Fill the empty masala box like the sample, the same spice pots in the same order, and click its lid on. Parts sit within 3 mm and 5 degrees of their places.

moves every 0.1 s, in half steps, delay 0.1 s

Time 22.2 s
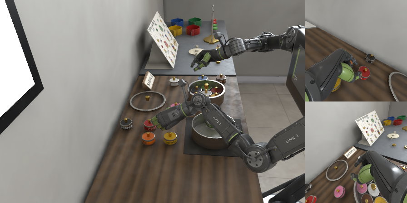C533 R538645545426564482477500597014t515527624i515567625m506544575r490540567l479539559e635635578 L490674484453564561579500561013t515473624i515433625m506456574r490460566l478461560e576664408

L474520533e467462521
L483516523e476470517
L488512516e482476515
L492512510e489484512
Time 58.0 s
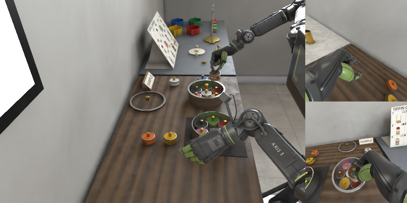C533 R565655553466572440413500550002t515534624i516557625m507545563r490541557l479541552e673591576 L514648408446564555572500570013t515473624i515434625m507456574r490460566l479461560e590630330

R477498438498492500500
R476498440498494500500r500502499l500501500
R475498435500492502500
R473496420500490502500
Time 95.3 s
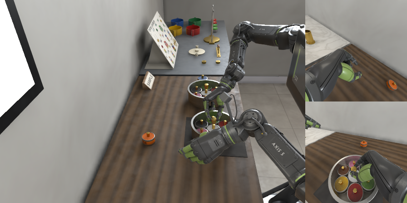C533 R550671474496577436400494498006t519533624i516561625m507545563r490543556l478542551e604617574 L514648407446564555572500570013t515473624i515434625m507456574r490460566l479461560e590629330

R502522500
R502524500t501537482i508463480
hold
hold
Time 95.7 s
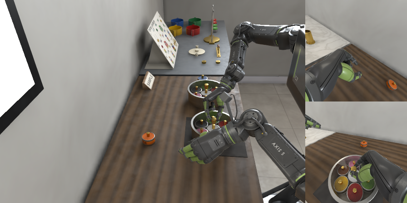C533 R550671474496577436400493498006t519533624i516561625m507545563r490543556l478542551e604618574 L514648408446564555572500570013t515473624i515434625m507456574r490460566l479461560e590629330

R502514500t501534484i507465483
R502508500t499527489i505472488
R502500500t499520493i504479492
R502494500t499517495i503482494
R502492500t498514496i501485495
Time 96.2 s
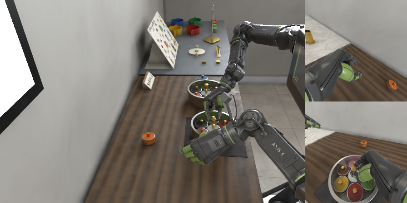C533 R550671474496577437400494499006t518532624i516562626m507545563r490543556l478542551e604617574 L514648407446564555572500570013t515473624i515434625m507456574r490460566l479461560e590630330

R504490501t498512496i500487496
R504490501t500511497i501489497
R502490500t501510497i502490497
Rt501509497
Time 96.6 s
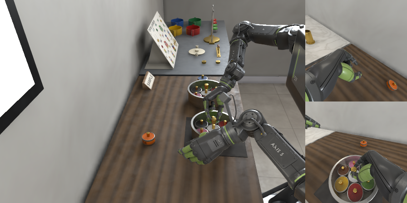C533 R550670474497578437400495499007t516531625i515562626m507545563r490543556l478542551e604617574 L514648407446564555572500570013t515473624i515434625m507456574r490460566l479461560e590629330

Rt502509498i502491498m500499501r500500501l500500501
Rt502508498i501492498
Rm500499502r500499501
Rt502506498i501494498m500500501
Rt501502500i501498500m500501500
Rt500499500i500501500r500501499
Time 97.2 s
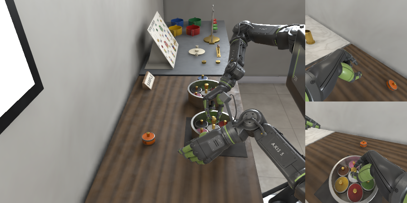C533 R550669474497578437400495499007t516531625i515562626m507544564r490543557l478542552e604617574 L514648407446564555572500570013t515473624i515434625m507456574r490460566l479461560e590629330

R504496501t500497500i500503500m500500499
R504496501t500495500i500505500
R502486500t500492500i500510499m500498503r500500503l500500501e496484501
R502472500t499494499i499507499m500499504r500498506l501497503
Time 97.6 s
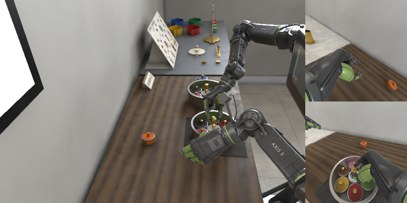C533 R550669474497577437400495499012t516528625i516565626m507545563r490543556l478542552e604616574 L514648407446564555572500570013t515473624i515434625m507456574r490460566l479461560e590629330

R502450500i499503499m499499509r500499504l501498503
R499430504t499499500m499500506r500498505l501497504
R495420515i500499500m500500506r500498503l500500505
R488424526500502500500m500500502r500498503
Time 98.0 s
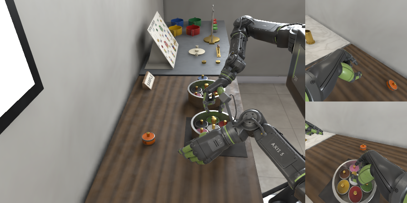C533 R550659475497577437400495499020t515522624i515572625m506543571r490542561l479539555e604609575 L514648407446564555572500570013t515473624i515434625m507456574r490460566l479461560e590629330

R487444532498514502500t500501500m500500502r500500502e524464511
R486466536496524501500t500494500i500506500r500500502
R485482542496530501500t500492500i500508500m500501501l501500501
R481490547495534503500
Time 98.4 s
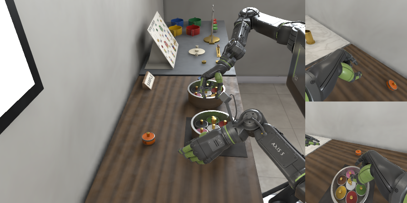C533 R546646481490577436401494509021t515522625i515572625m506543573r490540565l478539559e609601578 L514648407446564555572500570013t515473624i515434625m507456574r490460566l479461560e590629330

R480494553495536503500
R477498558493536503500
R476500560493534503500
R481500559495534503500
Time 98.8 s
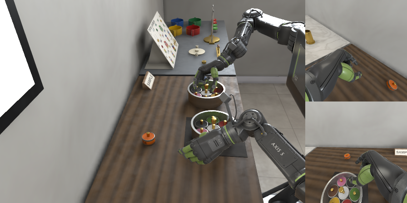C533 R540645493472573438407494535032t515515625i515579625m506544574r490540566l479539560e615604580 L514648407446564555572500570013t515473624i515434625m507456574r490460566l479461560e590629330

R485498558496536501500
R487498559496536501500
R491498561495534503500
R494498562495534503500
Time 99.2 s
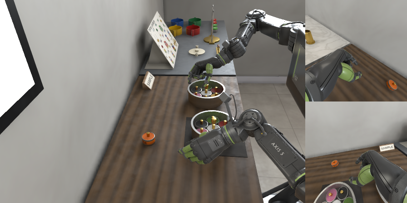C533 R536645507455571445419495559032t515514625i515579625m506544574r490540566l479539560e619606581 L514648408446564555572500570013t515473624i515434625m507456574r490460566l479461560e590629330

R500500564495536503500e514496503
R504500564495536503500
R508498565496534501500
R511498564496534501500
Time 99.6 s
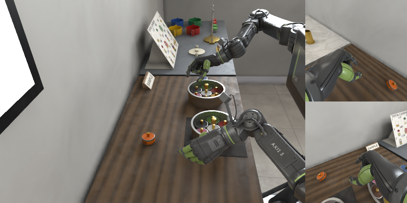C533 R534645521440568457438496579032t515514625i515579625m506544574r490540566l479539560e624606583 L514648408446564555572500570013t515473624i515434625m507456574r490460566l479461560e590630330

R512498564497536503500
R515498563497534503500
R516500559496532501500
R513500552496528501500
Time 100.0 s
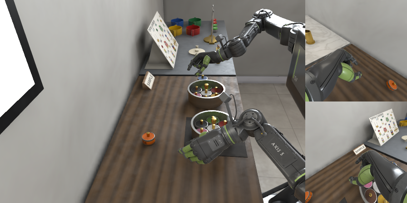C533 R536645536430565472461498592032t515514625i515579625m506544574r490540566l479539560e629606584 L514648408446564555572500570013t515473624i515434625m507456574r490460566l479461560e590630330

R510498537498520502500
R507496522498514502500
R504498509
hold
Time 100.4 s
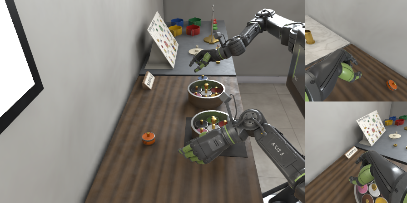C533 R538645546425564482476500597032t515514625i515579625m506544574r490540566l479539560e632606584 L514648408446564555572500570013t515473624i515434625m507456574r490460566l479461560e590630330

hold
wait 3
R500498498
hold
hold
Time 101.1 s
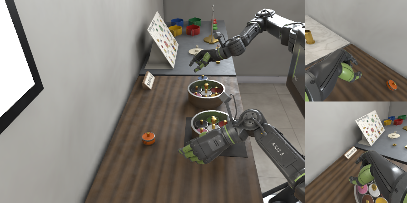C533 R538645546425564482477501597032t515514625i515579625m506544574r490540566l479539560e631607584 L514648408446564555572500570013t515473624i515434625m507456574r490460566l479461560e590630330

hold
hold
hold
hold
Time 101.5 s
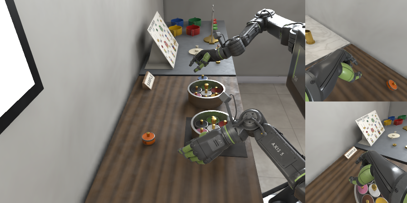C533 R538645546425564482477501597032t515514625i515579625m506544574r490540566l479539560e631607584 L514648408446564555572500570013t515473624i515434625m507456574r490460566l479461560e590630330

hold
hold
hold
hold
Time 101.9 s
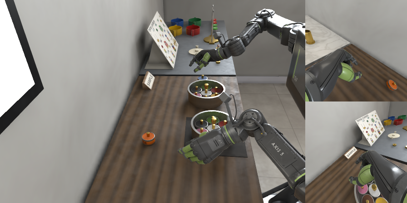C533 R538645546425564482477501597032t515514625i515579625m506544574r490540566l479539560e631607584 L514648408446564555572500570013t515473624i515434625m507456574r490460566l479461560e590630330

done
